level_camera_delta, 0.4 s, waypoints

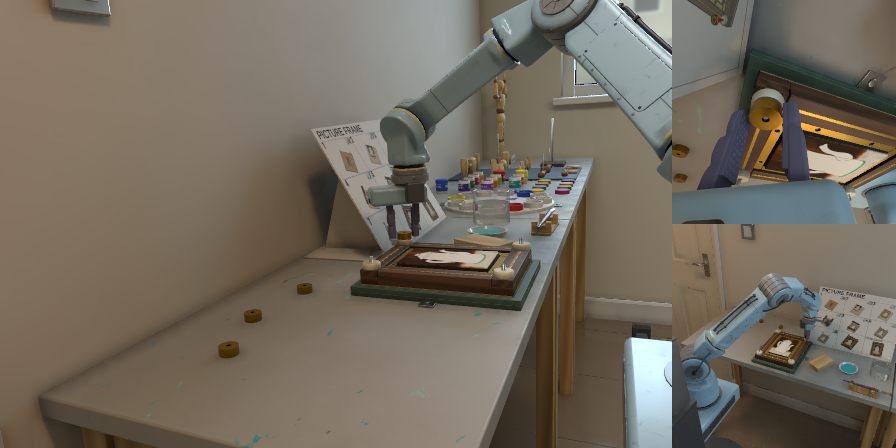R 127 237 1037, 0 100 0, 99 1 11, 32. Base. Camera 304, -1 20 98, 100 7 0

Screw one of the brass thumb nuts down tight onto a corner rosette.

R498499503500484500500 B500500500
